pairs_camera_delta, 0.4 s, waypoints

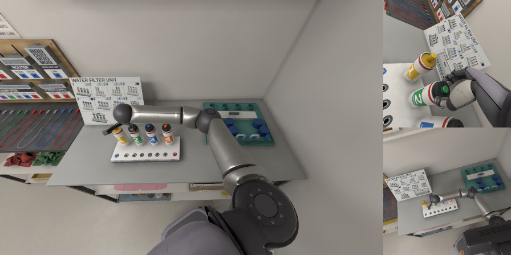R -295 -2 629, -1 61 79, -52 -68 52, 34, tips 13 16 104, 20 62 105, 5 63 105, -8 36 46. Base. Head -31 52. Camera 678, 0 -62 -78

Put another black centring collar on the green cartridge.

position x=+0 y=+0 z=+0 grip=+8 thumb thumb_x=+0 thumb_y=-5 thumb_z=+1 index index_x=+0 index_y=+5 index_z=+0 middle middle_x=+0 middle_y=+4 middle_z=+0 ring ring_x=+0 ring_y=+0 ring_z=+0 | base forward=+0 left=+0 turn_left=+0.0
